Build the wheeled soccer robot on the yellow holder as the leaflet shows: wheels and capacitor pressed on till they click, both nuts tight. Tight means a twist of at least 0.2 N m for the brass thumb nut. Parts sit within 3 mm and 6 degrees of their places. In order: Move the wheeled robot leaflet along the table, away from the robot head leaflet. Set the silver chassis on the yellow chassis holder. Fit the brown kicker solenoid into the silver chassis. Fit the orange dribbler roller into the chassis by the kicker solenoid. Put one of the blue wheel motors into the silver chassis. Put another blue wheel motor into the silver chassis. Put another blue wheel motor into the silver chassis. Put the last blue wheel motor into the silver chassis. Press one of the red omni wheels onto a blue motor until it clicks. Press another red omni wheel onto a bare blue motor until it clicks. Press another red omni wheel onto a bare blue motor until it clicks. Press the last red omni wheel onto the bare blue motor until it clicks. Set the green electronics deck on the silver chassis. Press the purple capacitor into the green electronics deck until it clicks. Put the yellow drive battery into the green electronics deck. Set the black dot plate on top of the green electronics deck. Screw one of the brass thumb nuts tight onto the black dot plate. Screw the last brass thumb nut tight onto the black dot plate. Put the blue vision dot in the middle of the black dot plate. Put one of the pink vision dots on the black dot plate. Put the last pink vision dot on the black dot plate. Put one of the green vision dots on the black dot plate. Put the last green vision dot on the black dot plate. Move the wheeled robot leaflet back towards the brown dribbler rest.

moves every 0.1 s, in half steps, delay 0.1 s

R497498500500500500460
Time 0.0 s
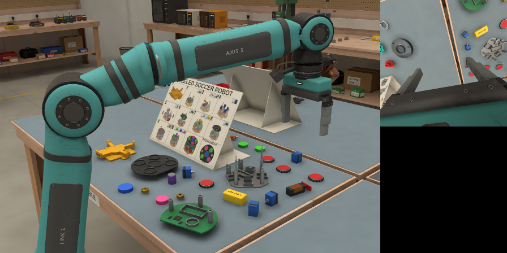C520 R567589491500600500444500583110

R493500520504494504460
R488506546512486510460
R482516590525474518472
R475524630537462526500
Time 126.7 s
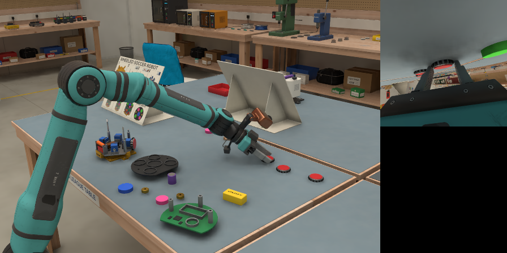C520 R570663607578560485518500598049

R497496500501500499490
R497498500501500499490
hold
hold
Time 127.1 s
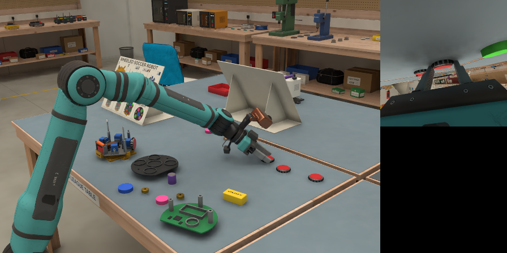C520 R570663607579560486519499598049

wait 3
R496472501496500504500
R483450505490496507500
R444440521478490517500
R400450539466484525500
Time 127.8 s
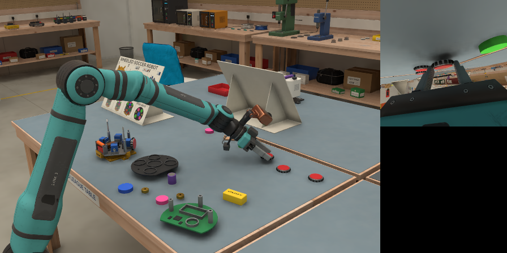C520 R569659608577561484518503598049

R364470556457478533500
R347486564453476537500
R340498565453474540500
R337502564454474542500
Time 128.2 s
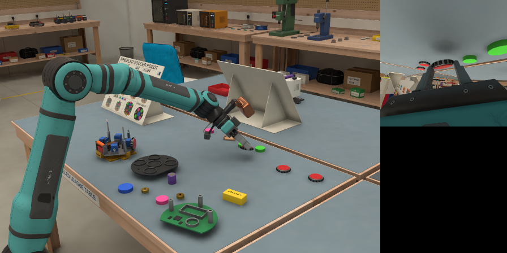C520 R548654617568570478503527596049

R337504564457472545500
R337506564458470546500
R337504564461470546500
R336504563461470546500
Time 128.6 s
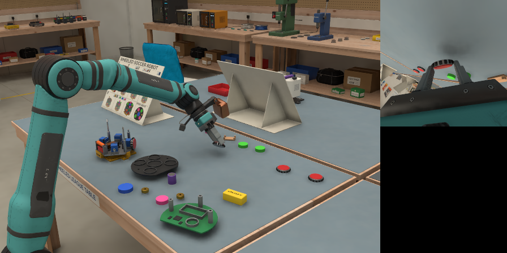C520 R522655628554578469479548585049

R336502563464468546500
R337504564465468548500
R337502564467468549500
R337502564468468551500
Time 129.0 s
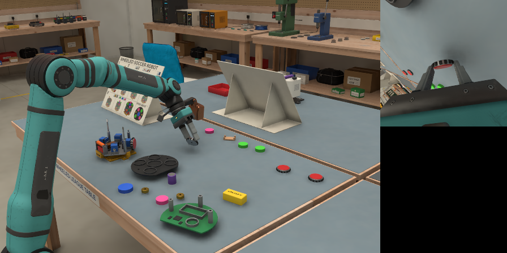C520 R496656639540583462452555568049

R337500564469468552500
R337500562472468552500
R338500563473468554500
R338500563476468554500
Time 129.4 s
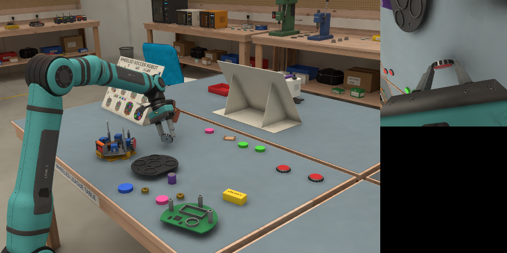C520 R470656650524585453426547548049

R337500564478468556500
R336500563480468556500
R339498557483470556500
R348500547485472554500
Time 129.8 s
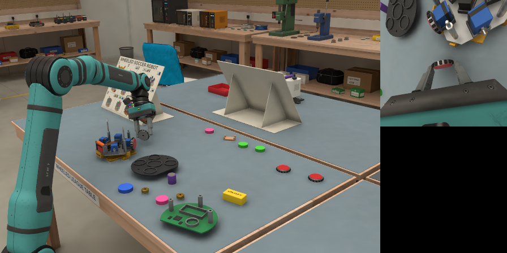C520 R444656661508584446407526527049

R377498520488476546500
R411498492491482535500
R449498473493490522500
R475498469
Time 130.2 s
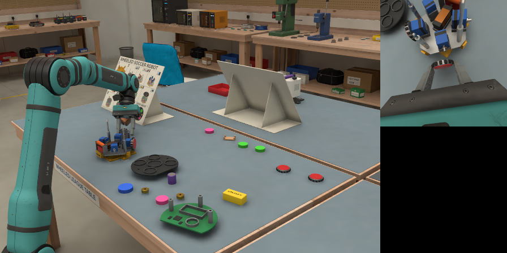C520 R424656664495580441401504513049

hold
hold
hold
hold
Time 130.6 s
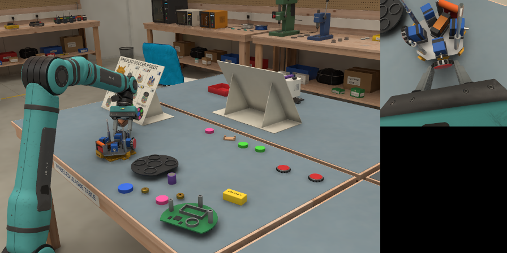C520 R422656662493579440401501512049

R500496497
hold
R502496496
R502494496
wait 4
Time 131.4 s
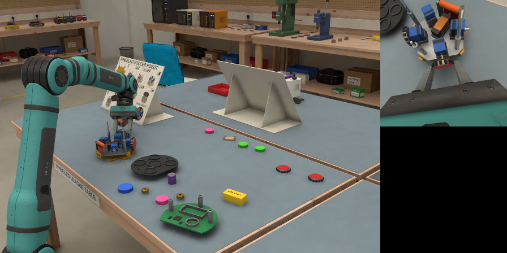C520 R423656661493579440401501512049

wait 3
R499498496
R497498494501500501500
R496498490
R496496487
R497496484
R497498484
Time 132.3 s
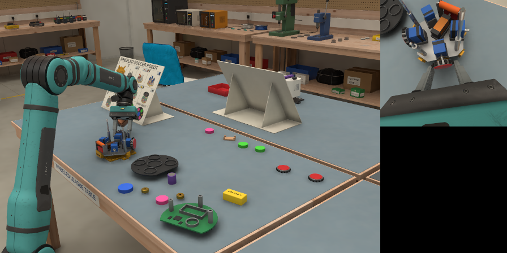C520 R422656660493580440401500512049

R498498483
R498498483
R498496483
R498496483
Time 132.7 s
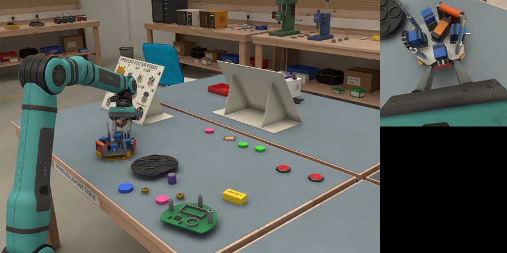C520 R422656658493580440401500512049

hold
hold
R499498499
R500498500500500500500
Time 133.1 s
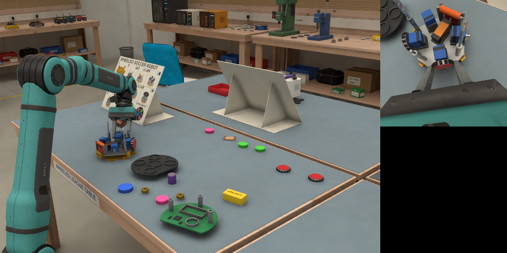C520 R422656657493580441401500512049

hold
hold
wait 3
R500498500
R500498503
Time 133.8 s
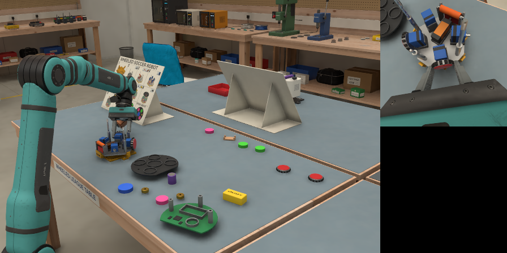C520 R422656657493580440401500512049

hold
hold
hold
hold
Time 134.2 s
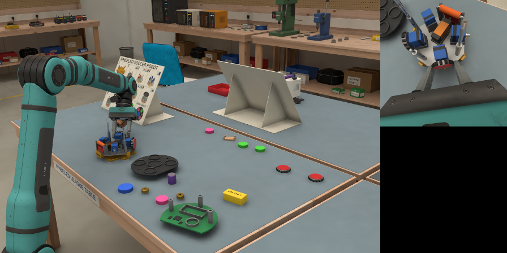C520 R422656658493580440401500512049

R500496500500500500511
hold
hold
hold
R500488503
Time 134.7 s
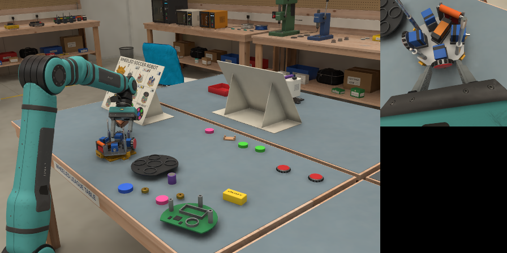C520 R422656658493580440401500512060

R502470517
R517448528503504494500
R551430527506514483500
R587432507511522474500
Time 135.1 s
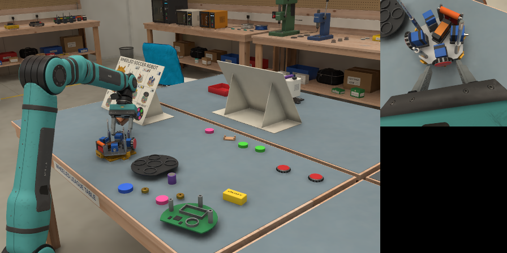C520 R422653660493580440401500512060

R620452475513528467500
R637474446513532464500
R648490428515532462500
R651496422515534462500
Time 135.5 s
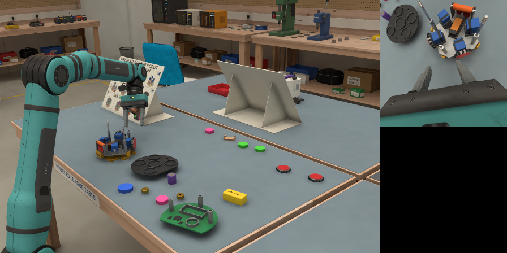C520 R439644659498584446405515527060

R651498419517532463500
R651500419519534464512
R651498419519534464500
R651498419519534464500
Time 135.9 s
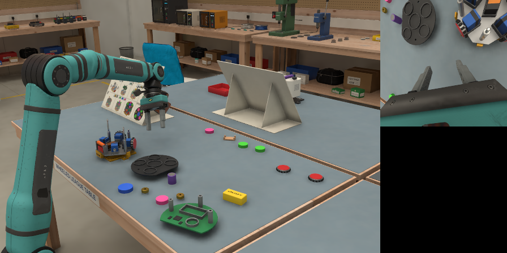C520 R463644646506588453416530546068

R652500421520534466500
R652500421521534467500
R651498419523536466500
R651498419524536467500
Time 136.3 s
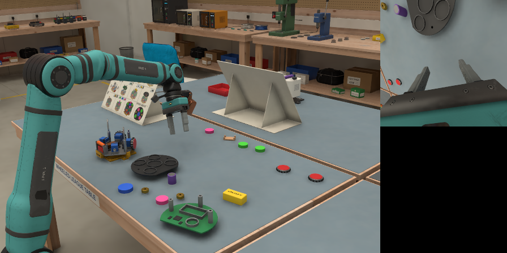C520 R488644633514591461434538565072

R651498419524536467500
R651498419524536470500
R652498421524536470500
R651496422525536471500
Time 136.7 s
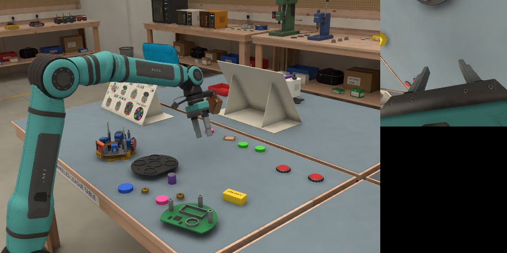C520 R512644621522592469456538582072

R651498422527536473500
R650498421528536474500
R651498419528536474500
R651496419528536474500
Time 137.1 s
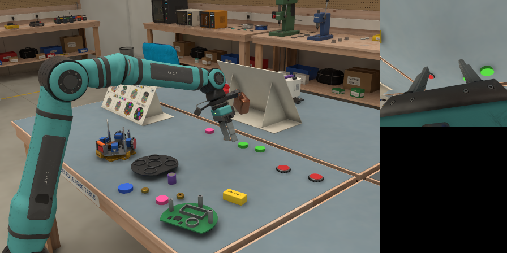C520 R537644608530593477480530593072

R651498422531536475500
R645502425531534477500
R636510430529532479500
R616520440526528481500
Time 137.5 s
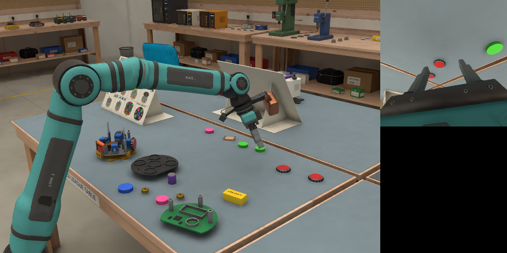C520 R561644595538591485503515599072

R581532459522522485500
R548532475515516489500
R519522488
hold
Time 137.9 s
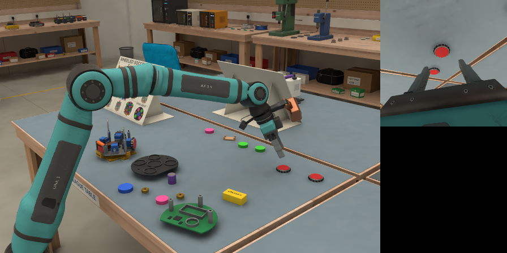C520 R577649587544589491517501599072

hold
hold
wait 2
R497498503
R494498505
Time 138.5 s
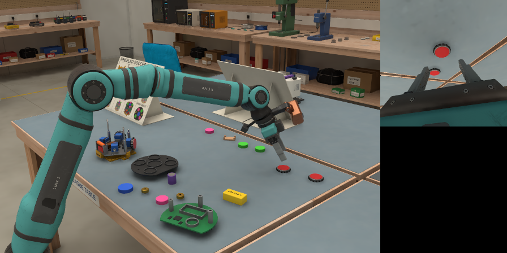C520 R578650586545589492519500598072

hold
R496498504
hold
hold
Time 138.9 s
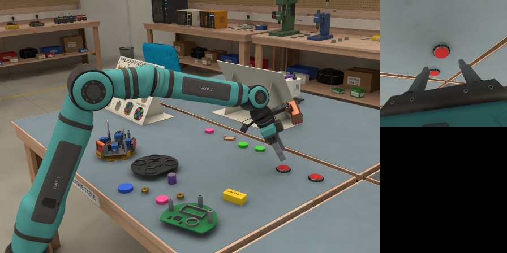C520 R577650587545589492519500598072

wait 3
R501506499498500486500
R503514497494500473500
R506520497492500461500
R506522497492500459500
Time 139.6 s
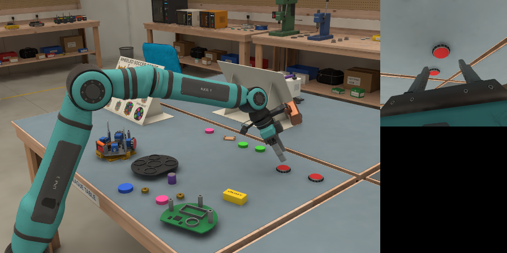C520 R578652586550586491519500598072

R506522497492500456500
R504522499494500457500
R501526501495500462500
R501530501496498469500
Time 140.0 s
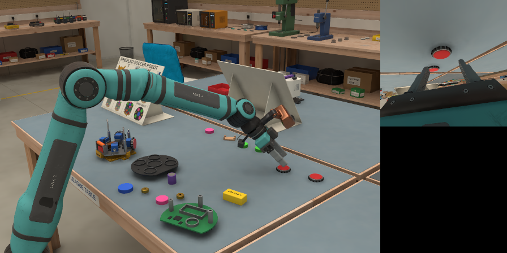C520 R579656586569571486519500598072

R501534501497498479500
R500532500
hold
R497508500
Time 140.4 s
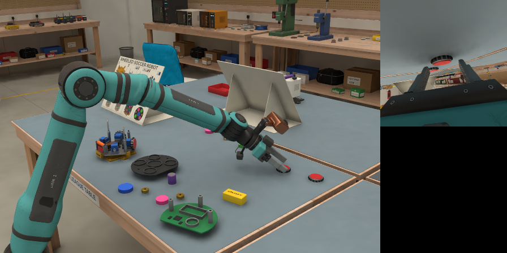C520 R580661586578561485519500598072

R497500500
R497498500500500500460
R497498500500500500460
R499498499500500500460
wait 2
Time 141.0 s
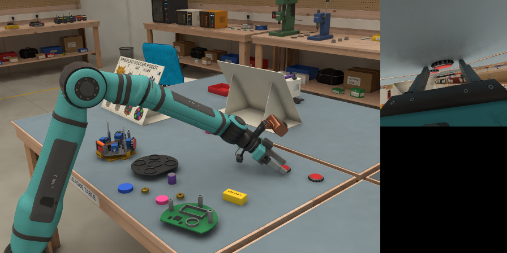C520 R579663586579560485519500598072

R499496501500500500460
R499496501500500500460
R499496501500500500490
R497496500500500500490
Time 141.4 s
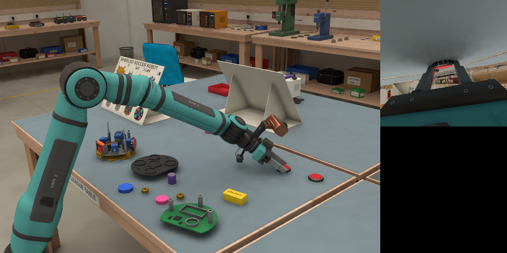C520 R580663586578560485519500598049

R497496500500500500490
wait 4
R497470500
R490442501503502500500
R456412505513504505500
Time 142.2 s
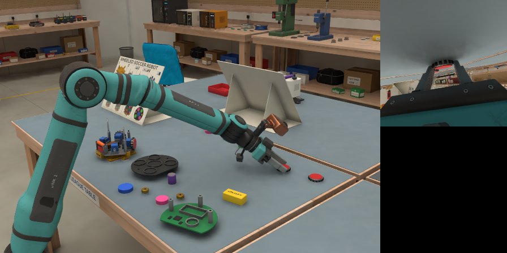C520 R580661586578560485519500598049

R415404510525508513500
R372424517537512520500
R342454522545516526500
R328482524550518531500
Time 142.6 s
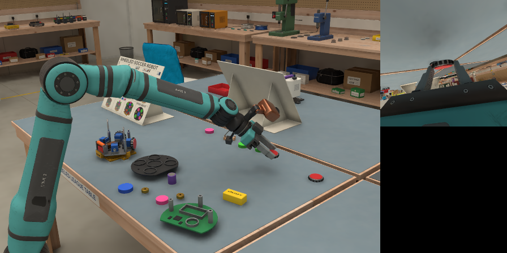C520 R566648588574567491524487596049

R320496525549520533500
R318502525549522536500
R316504527548524538500
R315504525546524539500
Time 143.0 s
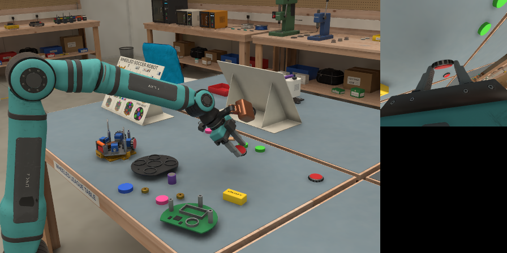C520 R537647592561579504539467586049

R315504525545524540500
R315502525545524540500
R315502525543526542500
R315502525539526543500
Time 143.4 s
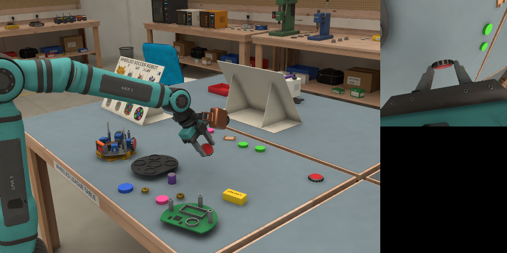C520 R508647597545588518558456569049

R315500525538526544500
R316500524536526546500
R315498525536526548500
R316498524534526550500
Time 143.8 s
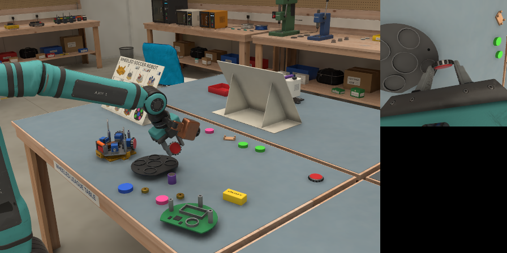C520 R479648602528591532577459549049

R315498525533526551500
R315498522530526551500
R315500522529526552500
R322508521527524551500
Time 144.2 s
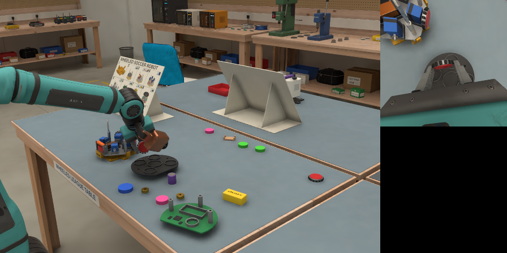C520 R449648606510588546592474530049

R336522522524522551500
R380538520518516540500
R430550521513512529500
R469540523508506517500
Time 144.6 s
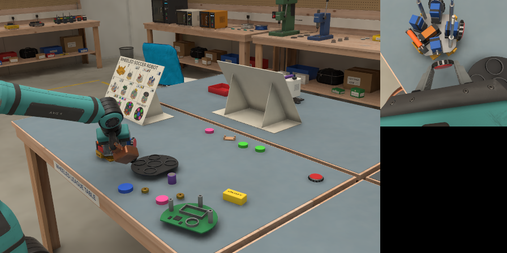C520 R425651610495582557599495516049

R487524525
R494508517
hold
hold
